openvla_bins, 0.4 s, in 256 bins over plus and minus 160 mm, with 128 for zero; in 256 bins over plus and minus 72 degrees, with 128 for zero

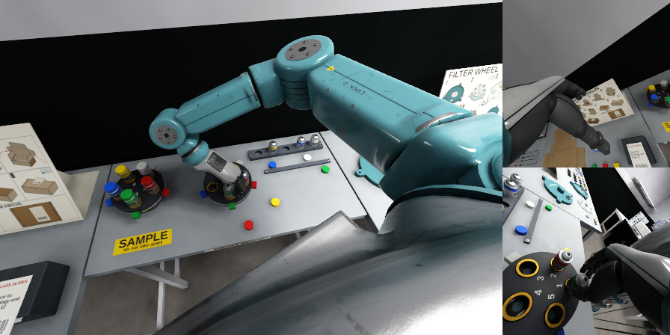R -62 55 543, 0 59 80, 93 30 -22, 31, tips 15 24 125, 23 70 125, 7 69 125. L -510 -36 103, 0 59 81, 52 69 -51, 96, tips 15 12 123, 21 -106 124, 4 -106 125. Base. Head -31 54. Camera 590, 0 -59 -81

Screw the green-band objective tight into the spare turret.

128 128 128 128 126 126 71 128 126 128 128 124 128 128 126 128 128 128 128 128 128 128 255 128 128 128 128 128 128 128 128 128 128 128 128 128 128
